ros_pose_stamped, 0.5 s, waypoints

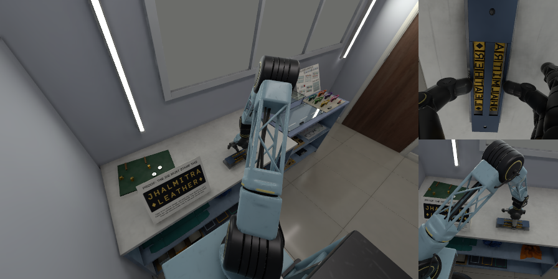R 565 -432 850, 1 -1 -100, 100 4 1, 48, tips 0 -37 160, 30 95 176, 0 34 162, -30 96 176. Base. Camera 11 160 1731, 62 -37 -69, -52 -86 0
pose: {position: {x: 0.5652, y: -0.4320, z: 0.8503}, orientation: {x: 0.692, y: 0.722, z: 0.002, w: 0.007}}
gripper: {position: 0.0477}
thumb: {thumb_x: 0.0000, thumb_y: -0.0371, thumb_z: 0.1604}
index: {index_x: 0.0303, index_y: 0.0954, index_z: 0.1759}
middle: {middle_x: 0.0000, middle_y: 0.0338, middle_z: 0.1623}
ring: {ring_x: -0.0303, ring_y: 0.0956, ring_z: 0.1763}
base: {forward: 0.0000, left: 0.0000, turn_left: 0.000}

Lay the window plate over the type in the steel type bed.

pose: {position: {x: 0.5661, y: -0.4301, z: 0.8392}, orientation: {x: 0.692, y: 0.722, z: -0.003, w: 0.005}}
gripper: {position: 0.0327}
thumb: {thumb_x: 0.0000, thumb_y: -0.0170, thumb_z: 0.1511}
index: {index_x: 0.0303, index_y: 0.0953, index_z: 0.1760}
middle: {middle_x: 0.0000, middle_y: 0.0031, middle_z: 0.1473}
ring: {ring_x: -0.0303, ring_y: 0.0953, ring_z: 0.1764}
base: {forward: 0.0003, left: 0.0000, turn_left: 0.000}
